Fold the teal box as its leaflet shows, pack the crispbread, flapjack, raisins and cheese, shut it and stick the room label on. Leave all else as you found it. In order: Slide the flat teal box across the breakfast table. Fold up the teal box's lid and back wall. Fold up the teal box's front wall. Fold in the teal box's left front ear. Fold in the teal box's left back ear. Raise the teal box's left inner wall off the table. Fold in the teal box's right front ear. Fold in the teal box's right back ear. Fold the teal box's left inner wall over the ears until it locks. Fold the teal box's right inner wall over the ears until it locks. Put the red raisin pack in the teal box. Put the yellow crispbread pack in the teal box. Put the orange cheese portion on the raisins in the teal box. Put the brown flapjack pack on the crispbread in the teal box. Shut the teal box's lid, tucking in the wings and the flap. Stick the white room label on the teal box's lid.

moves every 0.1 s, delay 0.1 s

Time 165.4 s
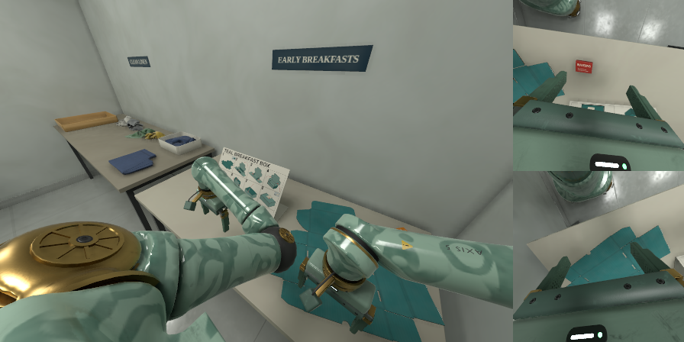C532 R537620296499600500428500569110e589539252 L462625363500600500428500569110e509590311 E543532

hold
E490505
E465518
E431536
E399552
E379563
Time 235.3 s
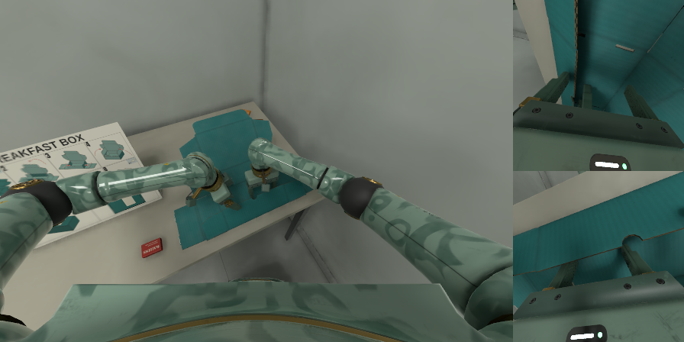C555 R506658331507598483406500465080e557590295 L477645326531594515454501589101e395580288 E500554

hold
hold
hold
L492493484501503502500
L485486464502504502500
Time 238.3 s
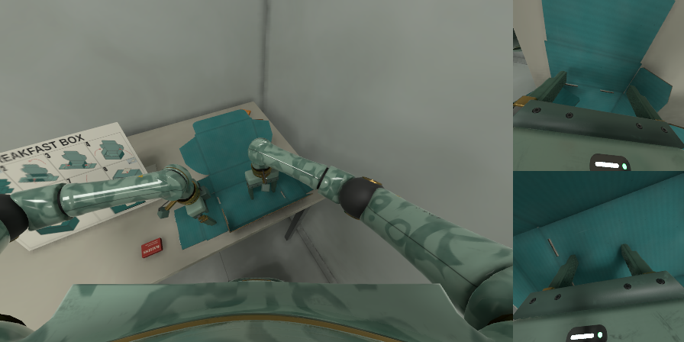C555 R506658331507598483406500465080e557590295 L453650315517598511457497590110e381576277 E500554

L457499513506499503500
L472500530506499503500
L488500538505499503500e506498513
L513500534
L530500521
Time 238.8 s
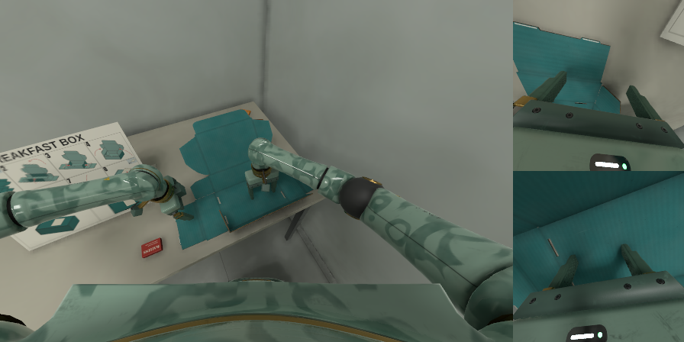C555 R506658331507598483406500465080e557590295 L435649324512597522457486589110e376570273 E500554

L531500499
L523501480498500500480
L521501470496501498500
L527504468493502497484
L533503481493501497500
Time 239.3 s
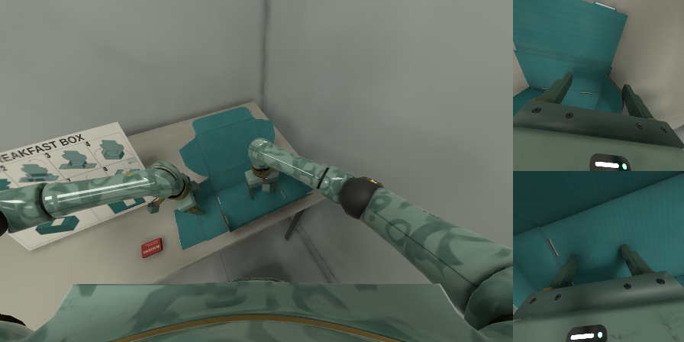C555 R506658331507598483406500465080e557590295 L449649319514597519457489590080e380575277 E500554

L536503493493501497520
L538506506495501498500
L536509514497501498512
L531510519
L524508520499500499500
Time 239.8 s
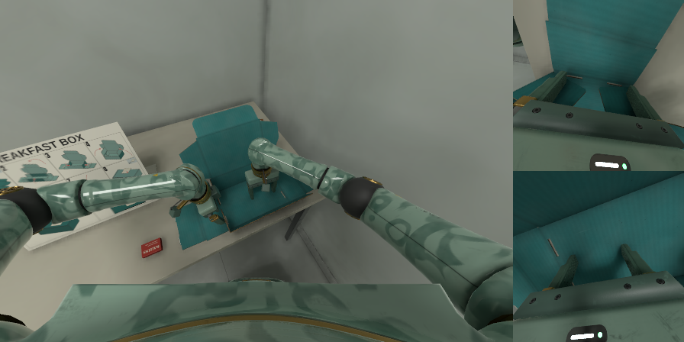C555 R506658331507598483406500465080e557590295 L464651317517598510458498591110e390580284 E500554

L519507521
L515506519
L509503513
L503501504500501499491
L487495488
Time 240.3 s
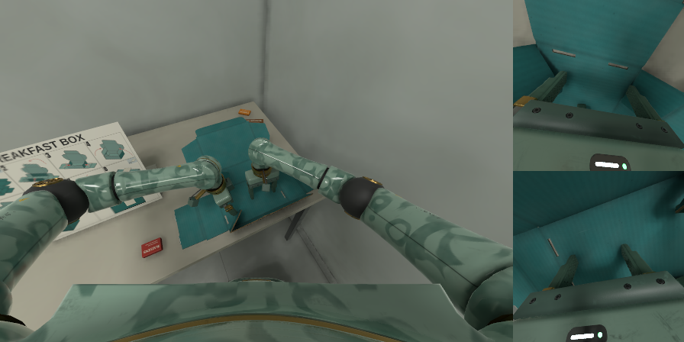C555 R506658331507598483406500465080e557590296 L473654326517598510457498590110e400583290 E500555

L470489472
L460484468500499500500
L460484472499497500460
L469489482498491501460
L478495489497485501460
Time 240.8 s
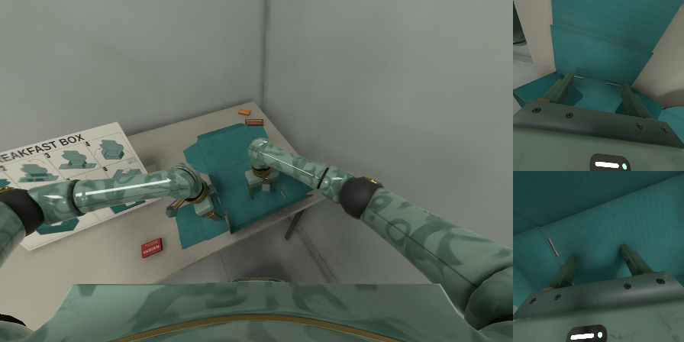C555 R506658331507598483406500465080e557590295 L459648315518598510456499590070e385577281 E500554

L482498492496482502460
L483499493496481502460
L483499494497481502473
L483499494497481501500
L483499493497481501500
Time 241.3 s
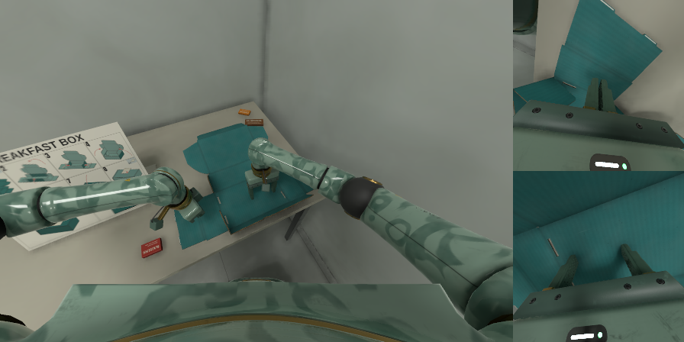C555 R506658331507598483406500465080e557590295 L448646309512599510428501570000e378573274 E500554

L483499494497481502500
L484500494497481502500
L484500494496481501500
L483501493496481501500
L483501493497481502500
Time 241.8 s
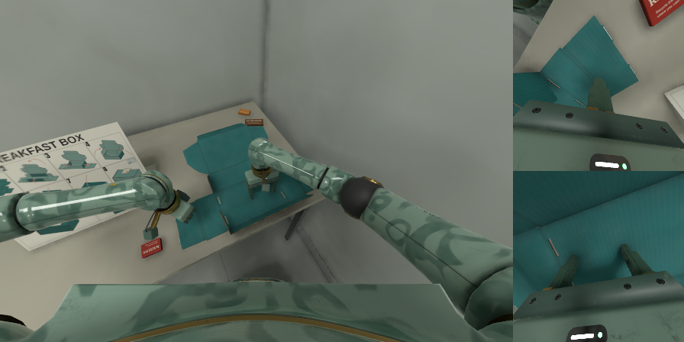C555 R506658331507598483406500465080e557590295 L440646306507599508410503544000e374571270 E500554

L484501493497481502500
L484501493497481501500
L483502493497481501500
L483503493497481502500
L484503493497481502500
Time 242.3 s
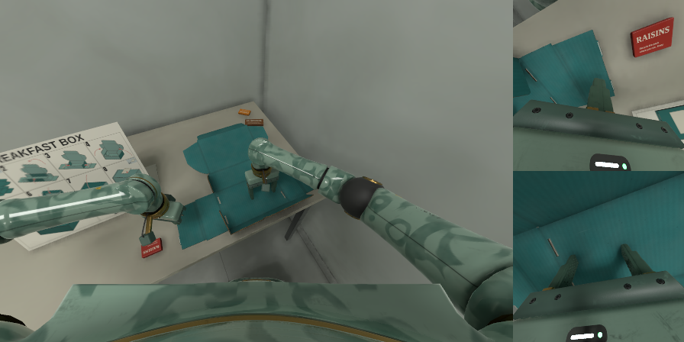C555 R506658331507598483406500465080e557590295 L431647301502600504400502507000e370568264 E500554

L485504494497482501500
L486505495497482501500
L488508495497483501500
L492515496498489501500
L494521498
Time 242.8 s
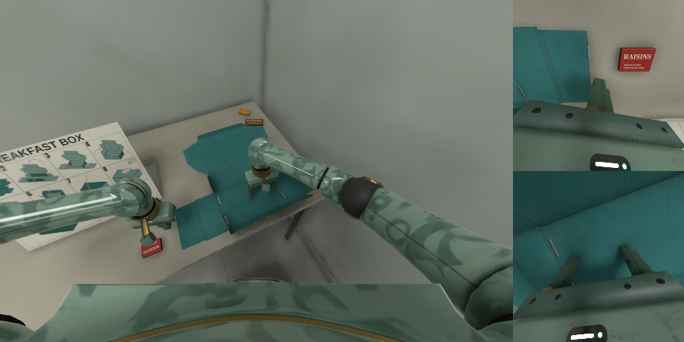C555 R506658331507598483406500465080e557590295 L424649298500600500402500478000e368567261 E500554

L497516500
L499507500
hold
hold
hold
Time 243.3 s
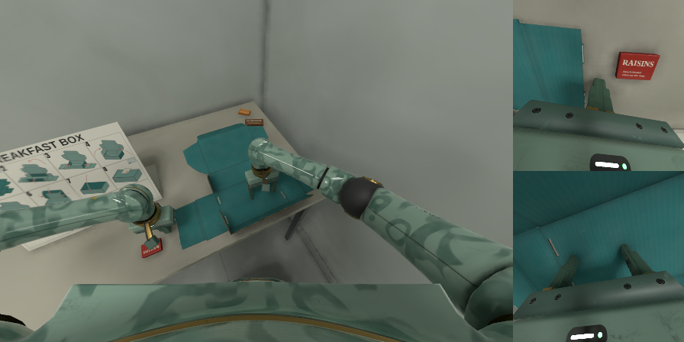C555 R506658331507598483406500465080e557590295 L422655297499600500403499475000e369569261 E500554

hold
L502501501
L504502501
L505503501
L505503502
L503504501
L501505501
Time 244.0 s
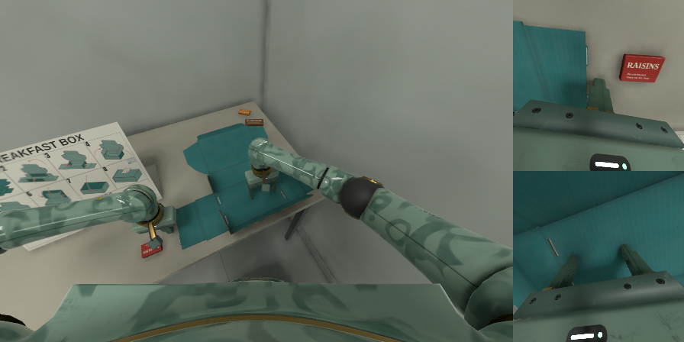C555 R506658331507598483406500465080e557590295 L424656298499600500403499475000e370570262 E500554

L500506501e501500503
L500505501
L500500501
hold
hold
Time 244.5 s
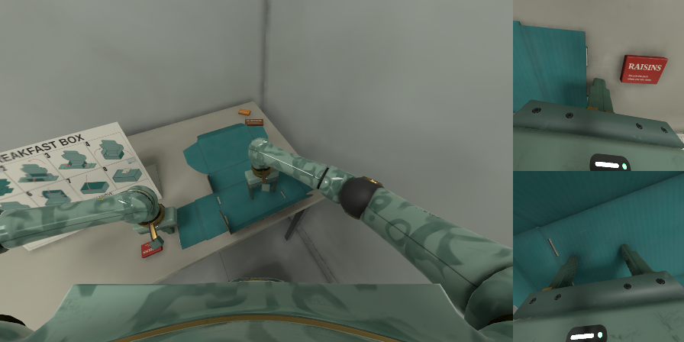C555 R506658331507598483406500465080e557590295 L424657298499600500403499475000e370570262 E500554

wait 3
L501500501
L502500502
L504499502
L504499503
L504500503
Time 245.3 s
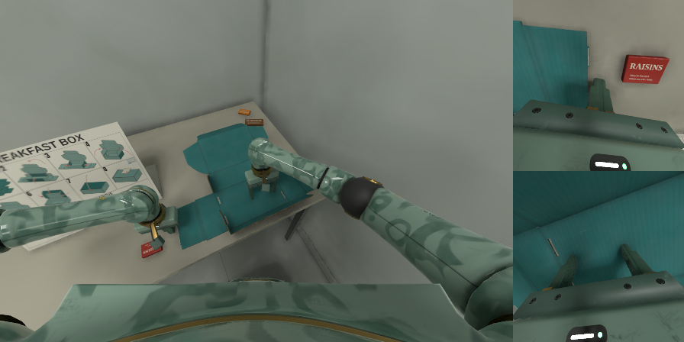C555 R506658331507598483406500465080e557590295 L425657298499600500403499475000e371571263 E500554

L504500503
L505500503
L505500503
L505500503
L500500501
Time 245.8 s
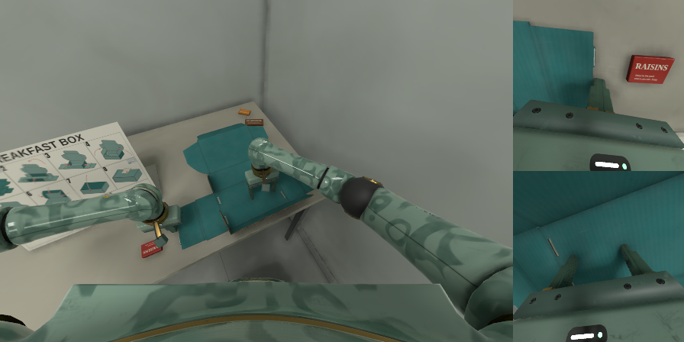C555 R506658331507598483406500465080e557590295 L427657299499600499403499475000e372572265 E500554

hold
hold
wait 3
L502501501
L503501502500499499500
L504501502
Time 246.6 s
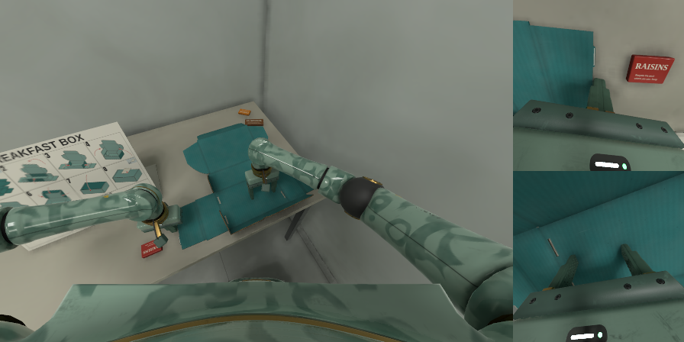C555 R506658331507598483406500465080e557590295 L427657299499600500403499474000e371571264 E500554

hold
L503498501503500501500
L503494502506500502500
L503490502511500503500
L504488502516501503500
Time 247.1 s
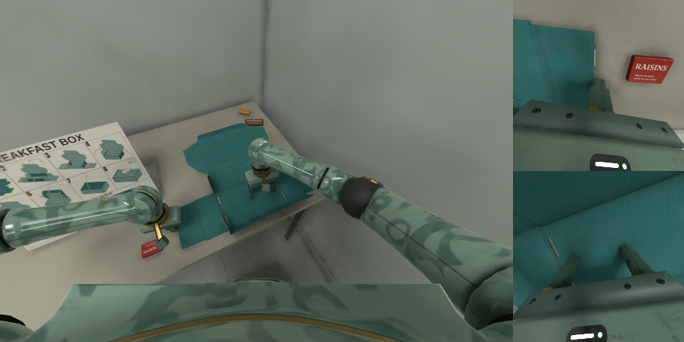C555 R506658331507598483406500465080e557590295 L427655299496600508404498473000e371571263 E500554

L505486503519501503500
L506485503520500503500
L507484504519497500500
L509484505518494497500
L511483505514491492500
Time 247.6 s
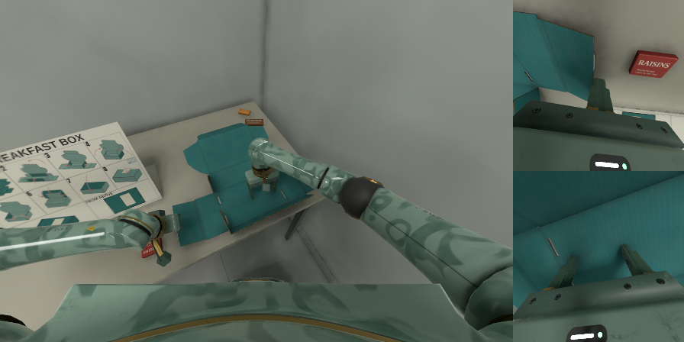C555 R506658331507598483406500465080e557590295 L429647300492591540405505470000e369572257 E500554

L513482506510490488500
L515479507503491485500
L518475508498494483500
L522473511492499487500
L524473513488504491500
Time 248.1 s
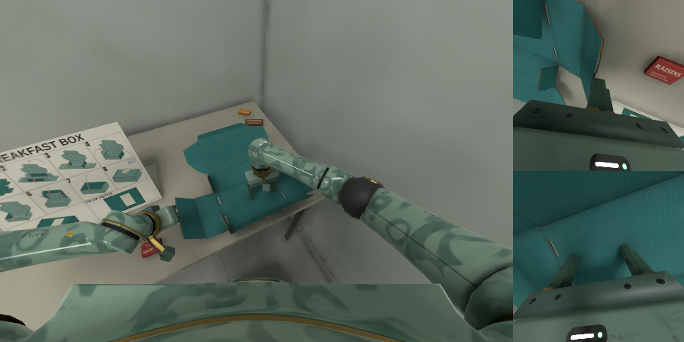C555 R506658331507598483406500465080e557590295 L436636303507590543413526458000e367567256 E500554

L530474516485506493500
R501511496 L534476518483507493500e515498539
L538480519483506492500
L541484520484504492500
L540492520489502495500
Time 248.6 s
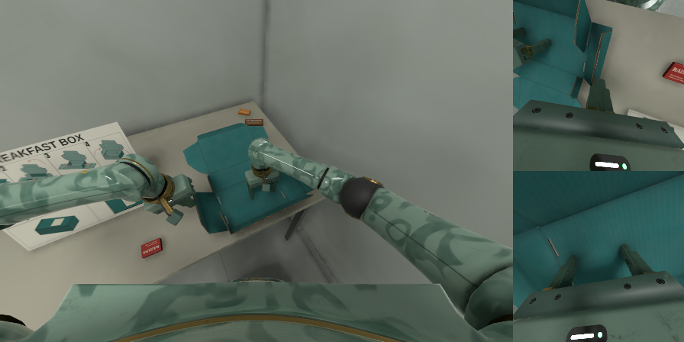C555 R506658331507598483406500465080e557590295 L451625310520596517412526460000e372566270 E500554

L537500519
L530509515
L521511511
L508497505499500503500
L497479500497500505500
